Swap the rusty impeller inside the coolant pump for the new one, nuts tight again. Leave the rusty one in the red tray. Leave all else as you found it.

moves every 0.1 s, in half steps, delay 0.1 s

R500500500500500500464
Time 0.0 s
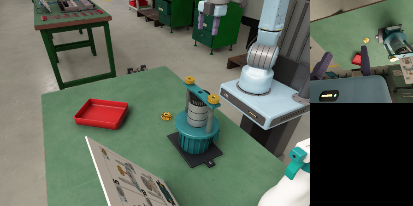C535 R552557437499600500542500409072e620497481

R495500492500512500500
R485500479501532498500
R469498462501556498500
R458498447500580500500
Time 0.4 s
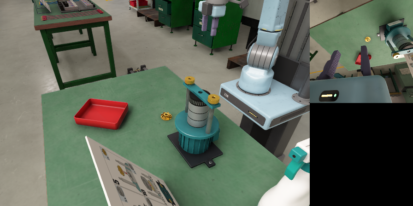C535 R549557434500600500527500404044e618497479

R453498439500594500500
R449498437500598500500
R447498437502598501500
R450498436500598500500
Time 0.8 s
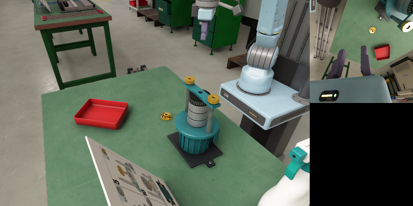C535 R539556421500600500458500409036e609500466

R451498438500598500500
R448498439500600500500
R448498435500600500500e458542420
R449498437499596502500
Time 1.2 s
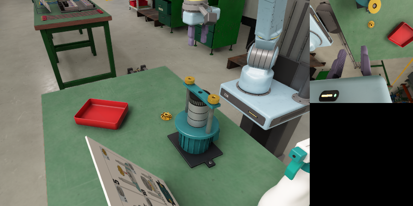C535 R528556407501600500408501461036e599506450

R451498438499596502500
R450498440500598500500
R456498447500584500500
R466498459500562500500
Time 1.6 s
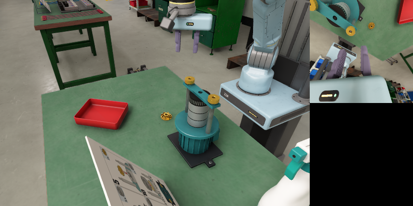C535 R518555393500600500405500532036e589518434

R481498478499538502500
R492500493
R500498500500502500500
R497500501500500500500
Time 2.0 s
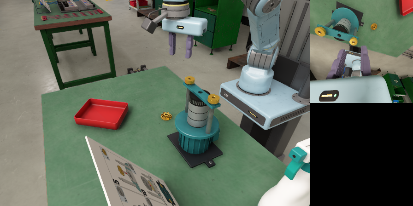C535 R514555389500600500415500553036e582525428

hold
R502500501
R507502503500512500500
R516508508500532500500
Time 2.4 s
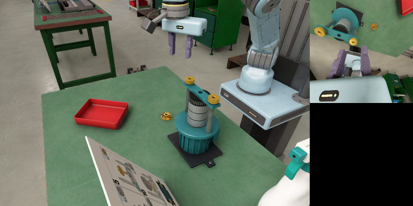C535 R514555389500600500416500554036e582526428

R528518515500556500500
R539526521500576500500
R543536521500588500500
R541546520502592501500
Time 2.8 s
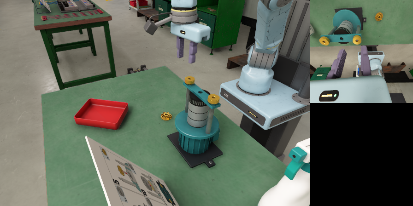C535 R521559393500600500449500586036e592521428

R532550517502578501500
R518550509500556500500e536514469
R505538504500532500500e519520469
hold
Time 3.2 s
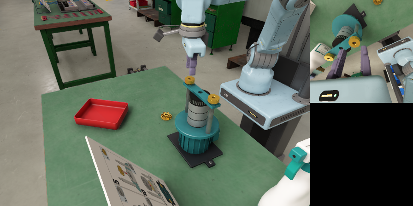C535 R526570395500600500498500600036e603521423

R502502501
R500500500500500500500
hold
R500510500
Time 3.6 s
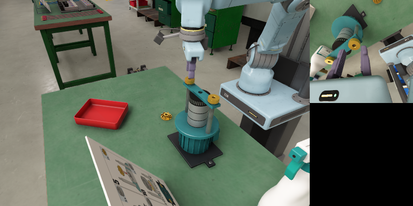C535 R527571395500600500500500600036e604522421

R502524501e508516479
R501532496e510526468
R501530492e507524471
R500520496e504514484
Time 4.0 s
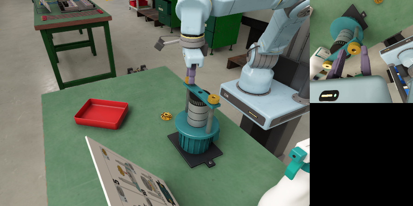C535 R527576395500600500500500600036e605525417

Re502506494
hold
hold
R500500500500500500464
hold
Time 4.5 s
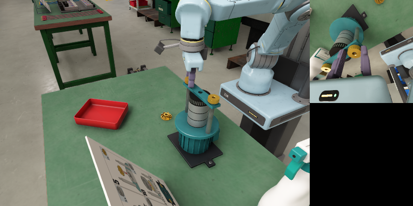C535 R527578394500600500500500600036e606527415

hold
hold
hold
hold
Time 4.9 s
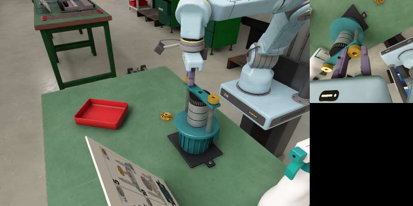C535 R527578394500600500500500600027e606527415

hold
hold
R496500499500470500500
R493500497500436500500
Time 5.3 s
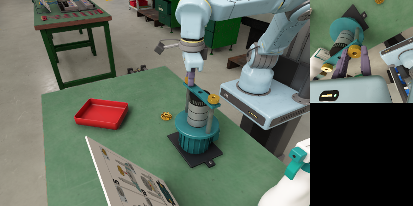C535 R527578394500600500498500600027e606527415

R489500496498410499500
R488500493498394499500
R491500490498388499500
R492500488498386499500
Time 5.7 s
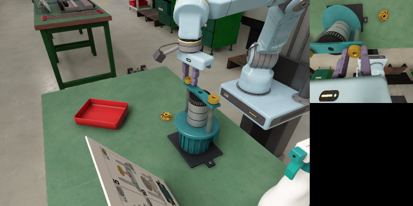C535 R524578393500600500433500575027e601523421

R494500487498388499500
R497500486499388497500
R499500485499386497500
R504500484498386499500
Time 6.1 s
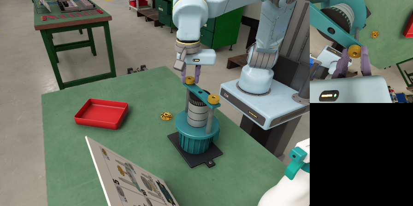C535 R523578391500600500400500500027e596520428

R506500485498386499500
R509500487500388500500
R511500489500388500500
R512500492499388497500
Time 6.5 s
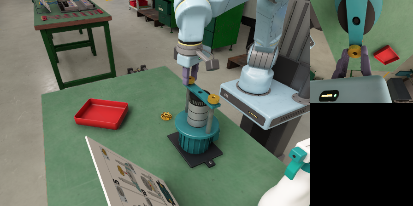C535 R524578388499600500435500424027e592518433

R515500495499388497500
R514500497500388500500
R515500499500386500500
R515500501498388499500e499490519
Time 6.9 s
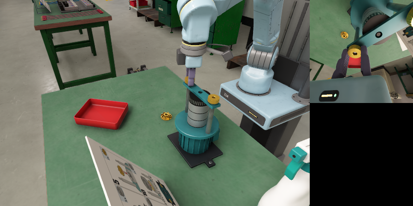C535 R527578387500600500513500401027e590516438

R513500505499388497500
R512500507499392497500
R510500508498392499500
R509500510498392499500
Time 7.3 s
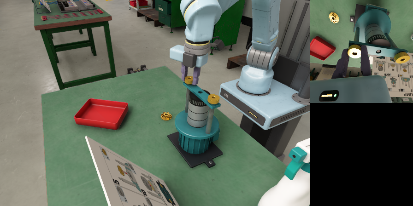C535 R529578389500600500582500443027e589514442

R505500510498392499500
R502500511499390497500
R500500511501394498500
R498500510500396500500
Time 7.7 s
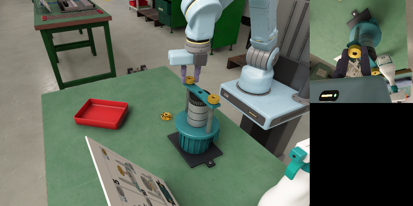C535 R530578392500600500598500520027e587512448

R496500509498398499500
R493500506499398497500
R492500505499396497500
R490500503499396497500
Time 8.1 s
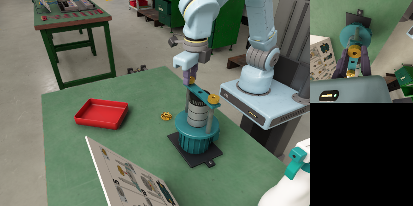C535 R528578394500600500557500582027e584512452

R491500501498400499500
R492500499498412499500
R494500498498426499510
R496500499500458500508
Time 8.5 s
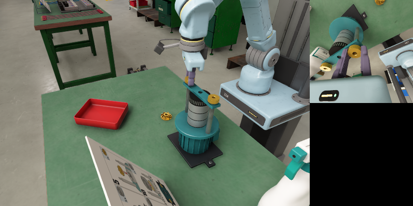C535 R526578394500600500490500599027e580513455

R502500501501494498500
R506500502499534497500
R509500504498564499500
R513500501500588500500
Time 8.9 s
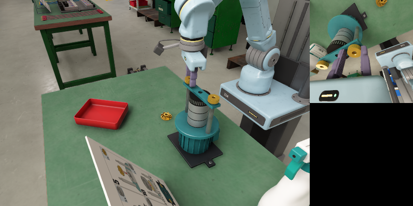C535 R527578395500600500495500600035e579513455

R514502497502600501500
R513502494502602501500
R512500492500602500500e522496481
R508500490500604500500
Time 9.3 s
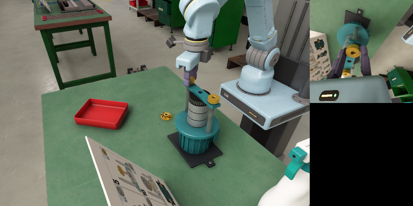C535 R529578394500600500563500578035e583512453

R509500488502604501500
R505500487502602501500
R502500484500602500500
R499500485500606500500
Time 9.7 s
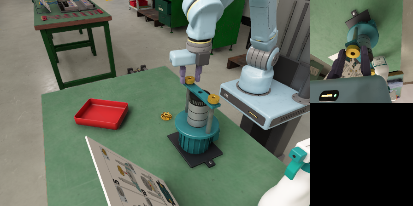C535 R531578391500600500599500511035e587512449

R497500486502606501500
R495500485502606501500
R491500486500608500500
R489500489500608500500
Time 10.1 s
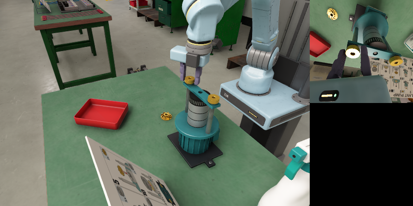C535 R530578388500600500577500436035e589513444

R486502492502612501500
R485502494502614501500
R484500498500612500500
R482500502500614500500e507514471
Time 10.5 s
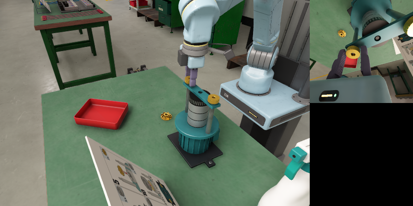C535 R527578386500600500504500400035e590515438

R483500506500614500500
R486500508500612500500
R487500512500614500500
R491500513500614500500
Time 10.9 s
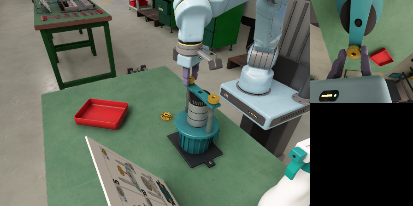C535 R524578388500600500427500431035e591518433

R494500515501612498500
R498500516501614498500
R500500517502614501500
R504500517502614501500
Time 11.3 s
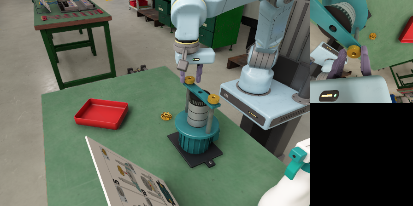C535 R523578391500600500400500510035e594520429

R507500516500614500500e529512470
R509500514500614500500
R513500509502612501500
R514500508502610501500
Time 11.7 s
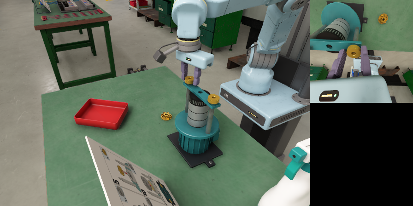C535 R524578394500600500442500581035e600522423

R514502503500596500500
R508500501500574500465e520526465
R505500498500542500500
R502502494
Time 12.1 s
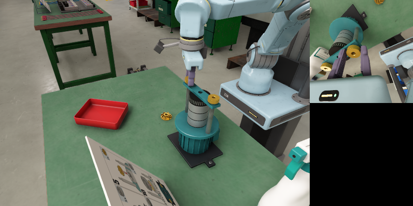C535 R527577395500600500503500600030e605527415

R501502498
hold
hold
hold
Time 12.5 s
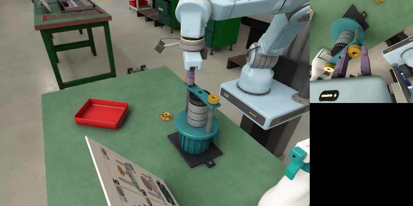C535 R527578394500600500505500600028e606528414

hold
R496500499500468500500
R492500499500436500500
R489500496500410500500
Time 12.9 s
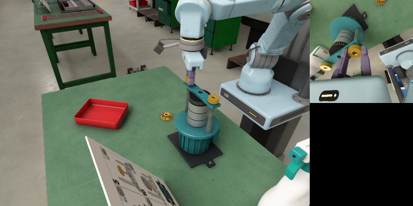C535 R526578394500600500489500599027e605527415

R488500493500394500500
R489500489500388500500
R492500488500384500500
R494500487498384499500
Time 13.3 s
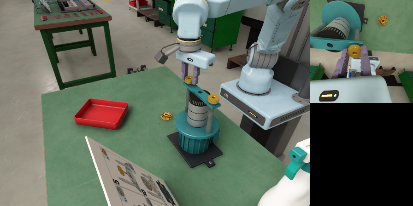C535 R524577393500600500422500562027e600522422

R497500486498386499500
R499500485499386497500
R502500484499388497500
R506500485498386499500
